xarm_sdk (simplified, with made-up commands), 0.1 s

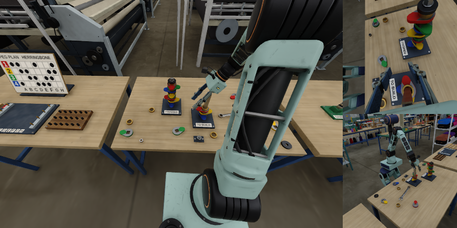R 478 23 1009, -3 50 -87, 100 6 0, 58. Base. Camera -4 139 1487, 62 3 -78, 5 -100 0
arm.set_servo_cartesian([477.9, 23.4, 1009.5, -179.9, -29.9, 93.2])
arm.set_gripper_position(357)
base.move(0.0, 0.0, 0.0)

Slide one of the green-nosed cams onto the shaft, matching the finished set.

arm.set_servo_cartesian([455.9, 81.3, 1010.5, -179.9, -29.9, 96.2])
arm.set_gripper_position(406)
base.move(0.0, -0.3, 0.0)
